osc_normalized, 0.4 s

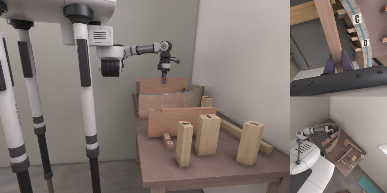R 597 85 209, -1 0 -100, -26 -97 0, 18. Base. Camera 110 -807 386, 36 89 -27, 93 -37 2

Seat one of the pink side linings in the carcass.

[0.002, 0.000, -0.037, 0.000, 0.000, 0.000, 1.00, 0.000, 0.000, 0.000]
